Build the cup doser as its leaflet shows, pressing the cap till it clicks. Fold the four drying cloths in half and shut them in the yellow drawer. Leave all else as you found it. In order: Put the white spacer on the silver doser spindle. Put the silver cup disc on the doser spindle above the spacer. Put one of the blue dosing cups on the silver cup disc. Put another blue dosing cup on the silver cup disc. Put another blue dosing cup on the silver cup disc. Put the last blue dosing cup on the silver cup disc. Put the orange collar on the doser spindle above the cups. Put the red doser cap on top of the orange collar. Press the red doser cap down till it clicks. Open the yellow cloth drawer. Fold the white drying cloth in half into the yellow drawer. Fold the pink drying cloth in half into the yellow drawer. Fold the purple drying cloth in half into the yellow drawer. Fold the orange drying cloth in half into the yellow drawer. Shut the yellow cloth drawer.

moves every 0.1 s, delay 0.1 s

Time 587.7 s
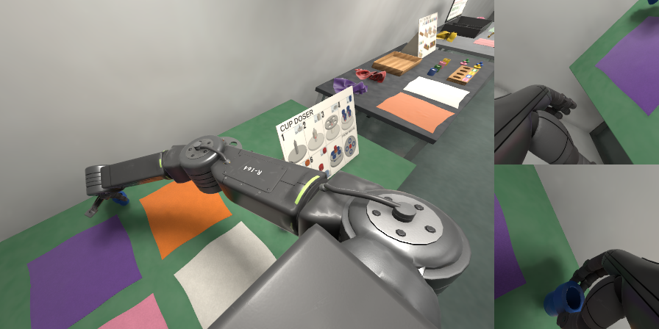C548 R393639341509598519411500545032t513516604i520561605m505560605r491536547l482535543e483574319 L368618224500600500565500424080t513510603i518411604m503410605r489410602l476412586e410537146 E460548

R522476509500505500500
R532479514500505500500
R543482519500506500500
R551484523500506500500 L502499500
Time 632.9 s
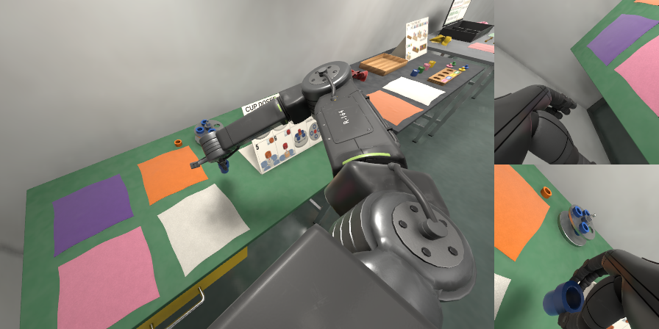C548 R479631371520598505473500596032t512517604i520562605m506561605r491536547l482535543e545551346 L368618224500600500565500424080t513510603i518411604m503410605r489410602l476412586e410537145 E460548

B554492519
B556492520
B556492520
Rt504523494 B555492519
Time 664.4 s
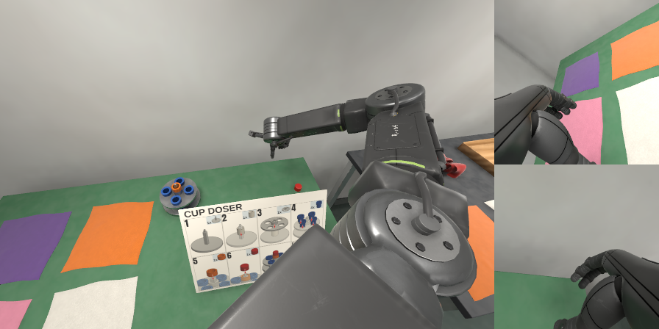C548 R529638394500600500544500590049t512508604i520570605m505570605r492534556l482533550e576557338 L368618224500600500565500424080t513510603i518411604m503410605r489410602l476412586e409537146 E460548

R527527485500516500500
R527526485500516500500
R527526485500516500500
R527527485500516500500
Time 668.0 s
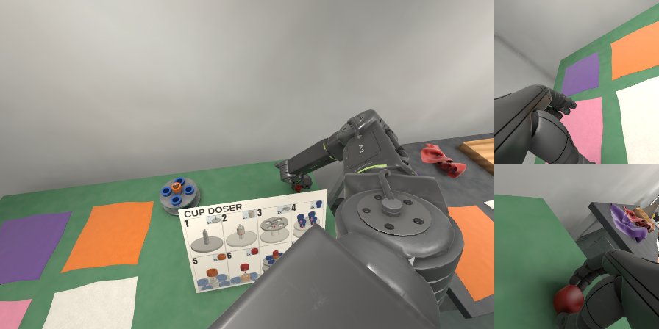C548 R558678379500600500588500548035t513516604i520563605m506563605r492534556l482533550e569573339 L368618224500600500565500424080t513510603i518411604m503410605r489410602l476412586e409537146 E460548

Rt500504500i500495500m500496500
Rt500504500i500495500m500496500
Rt500499500i499500500m500495500
Rt500507499i499496499m499497499
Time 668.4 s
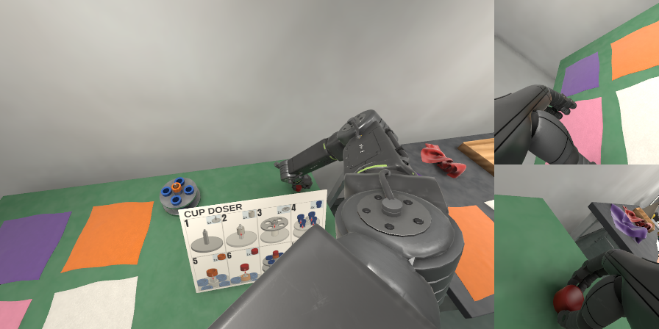C548 R558678380500600500588500548028t513518605i520558606m506558605r492534556l482533550e569573339 L368618224500600500565500424080t513510603i518411604m503410605r489410602l476412586e409537146 E460548

Rt502523494i499489497m499492497r500500498l500500498
Rt503529490i499486496m499490495l501500498
Rm500489496r500500497l501500498
Rt502527490i498484495m500487495l501500498
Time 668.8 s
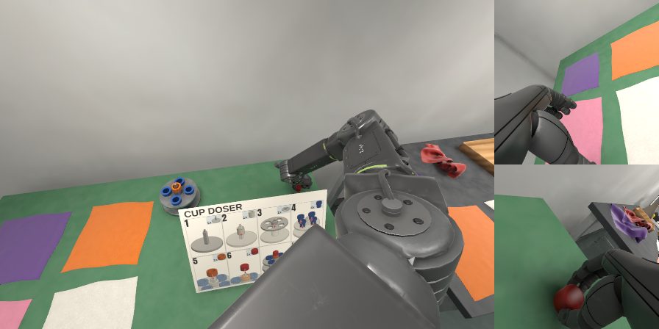C548 R558678379500600500588500548024t513520604i521558605m505557605r492534554l482533549e569573339 L368618224500600500565500424080t513510603i518411604m503410605r489410602l476412586e409537146 E460548

Rr500500498
Rt502528490r500500498l500500498
hold
Rt504529489i497483495m499486495r500500498l500500498
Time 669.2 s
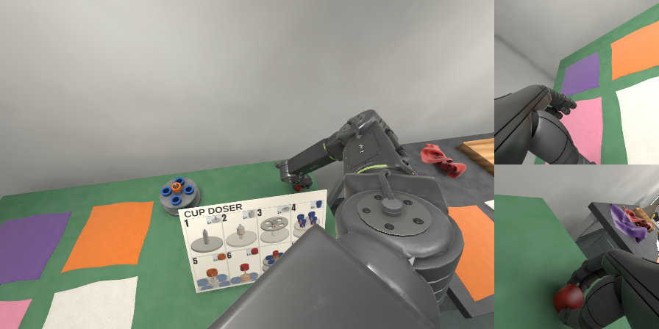C548 R558678379500600500588500548024t512521604i521558605m505557605r492534552l483533547e569573339 L368618224500600500565500424080t513510603i518411604m503410605r489410602l476412586e409537146 E460548

Rt504530488m499485494r500500498
Ri497482494r500500498l500501498
Rt504531487r499501498
Rt504532487
Rt504532486i496481493m500485493l500501499
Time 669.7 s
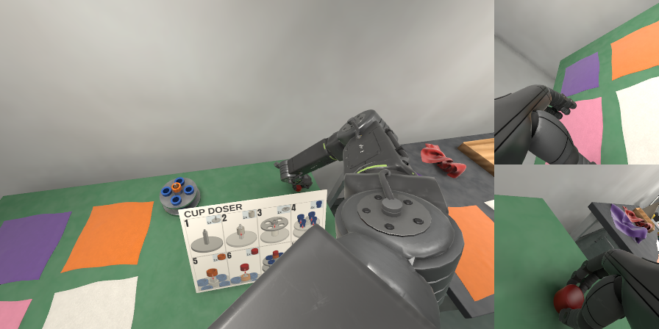C548 R558678380500600500588500548024t512521604i521557606m504557605r492534549l482534544e569573339 L368618224500600500565500424080t513510603i518411604m503410605r489410602l476412586e409537146 E460548

R500497500t505533486m500484493r500501499
R500491500t505534485i497480493
R501482499r500501499
R501473499t503535484r500501499
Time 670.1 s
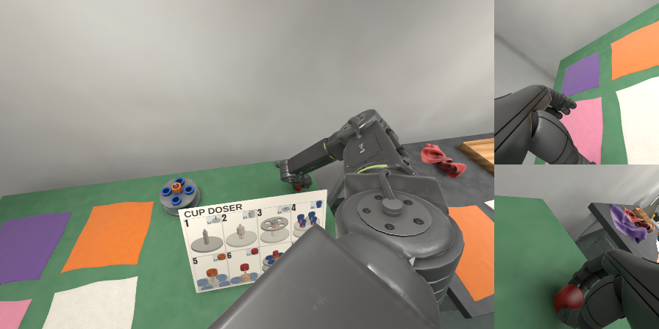C548 R558678380500600500588500548024t513521604i519558606m504556605r492535547l482535543e569572339 L368618224500600500565500424080t513510603i518411604m503410605r489410602l476412586e409537146 E460548

R500467499500499500500t503536483i497479492m501484492
R498464501500496500500
R494464504500492500500
R488466509499488500500
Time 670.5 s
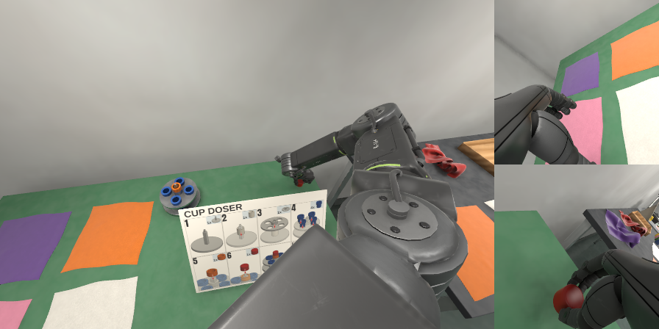C548 R558668380500600500587500549024t513521604i520557606m506557605r492536547l482535543e575567337 L368618224500600500565500424080t513510603i518411604m503410605r489410602l476412586e409537146 E460548

R480469515499486500500
R473471520500484500500
R467473523500484500500
R465474524500483500500
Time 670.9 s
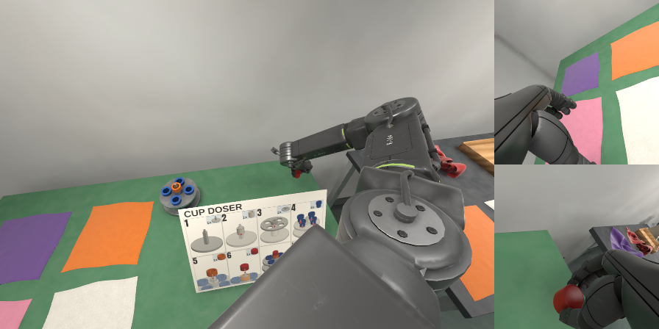C548 R552657384500600499579500561024t512521604i521557605m506557605r492536547l482535543e578563336 L368618224500600500565500424080t513510603i518411604m503410605r489410602l476412586e409537146 E460548

R465475522500483500500
R467475519501484500500
R468475516501484501500t506536483
R469475513500484501500
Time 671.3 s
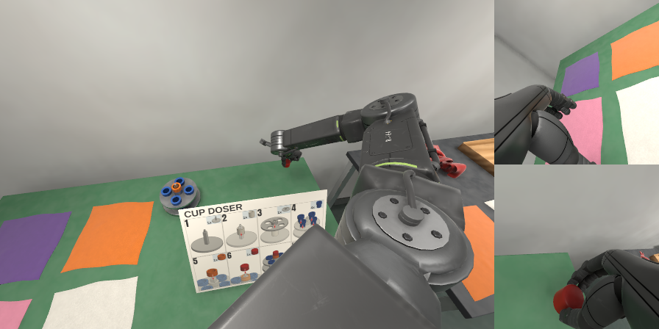C548 R540649391501600499566500575024t512521604i521557605m506557605r492536547l482535543e576561338 L368618224500600500565500424080t513510603i518411604m503410605r489410602l476412586e409537146 E460548

R470476511500483500500
R470476509500483500500
R471478508501484500500
R473479506500485500500
